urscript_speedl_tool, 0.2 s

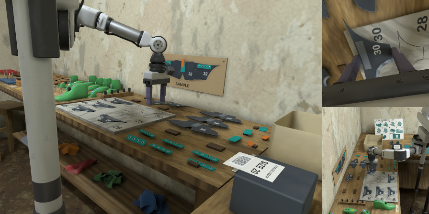R -8 211 937, 0 100 0, -66 0 -75, 69. Base. Camera 280, 1 24 97, 100 -6 0

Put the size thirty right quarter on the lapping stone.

speedl(in_tool([-0.143, -0.036, 0.070, -0.01, -0.01, 0.00]), a=5)
rq_move(116)
set_base([0.000, 0.000, 0.00])
